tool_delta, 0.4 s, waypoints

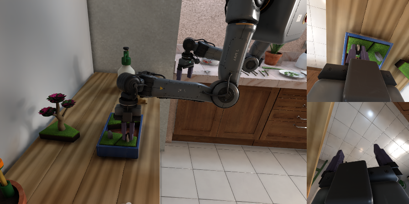R 221 431 1122, 0 100 0, 74 0 67, 94. L -71 474 576, 0 98 -21, -100 0 -2, 17. Base. Camera 1397, 3 48 88, 100 -6 0

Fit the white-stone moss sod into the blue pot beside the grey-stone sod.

R500500500 L500500501500500500514 B500500500
